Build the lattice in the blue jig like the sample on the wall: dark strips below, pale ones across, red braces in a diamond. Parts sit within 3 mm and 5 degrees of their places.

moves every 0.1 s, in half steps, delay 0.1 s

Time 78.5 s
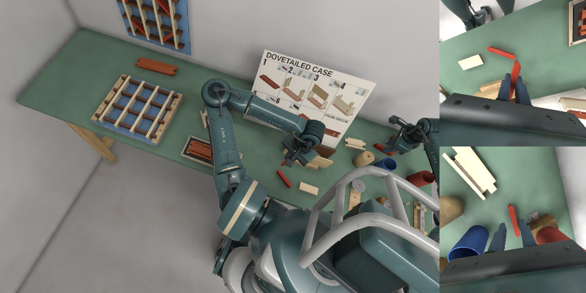C566 R688714349507599510559488580028e675658269 L571697329501600501438500579011e499640353

L383502552501506502500
L382502550501506502500
L380502545501506502500
L377502537501506502500
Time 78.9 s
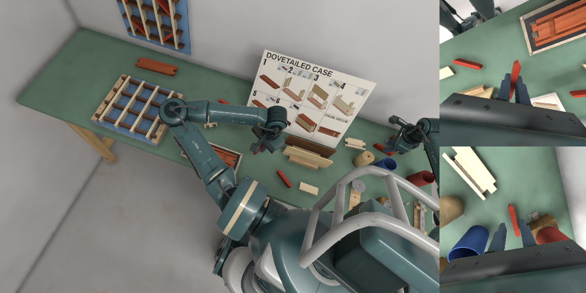C566 R688714349507599510559488580028e675658269 L545698340501600500441500581011e470649339

L375500530501506502500
L373500524501506502500e430548391
L370502523501506502500e448552395
L373502526499506503500e460540406
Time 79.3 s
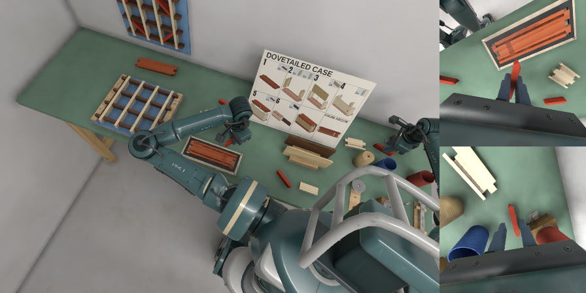C566 R688714349507599510559488580028e675658269 L519697346501600501445500584011e451659317

L375502532498506501500e469508413
L375502536e474478420
L375500536501504502500e480464433
Re501502502 L375500538501506502500e489460451
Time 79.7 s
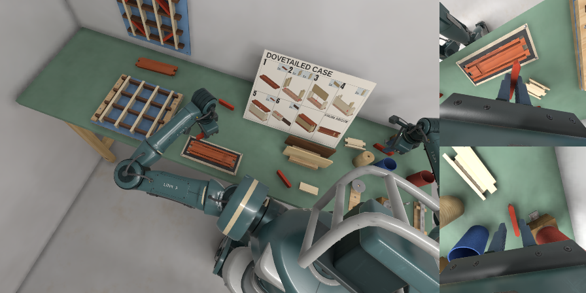C566 R688713349507599510559488580028e675658269 L492698352502600500448501586011e444662297

L374500540501506502500
L376502540501506502500
L376502540501506502500
L375506538501506502500e501498508
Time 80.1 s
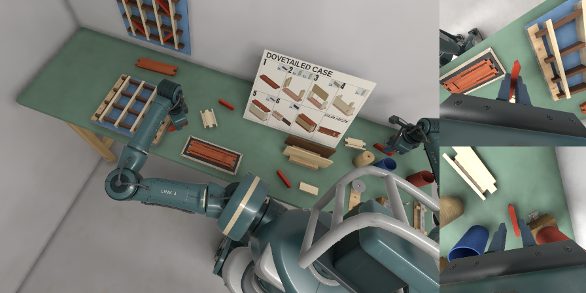C566 R688714349507599510559488580028e675658269 L462698361502600499453501588011e442656290

L378516539501506502500e503502520
L384528537501506502500e505502526
L408544528501506504500
L439554520
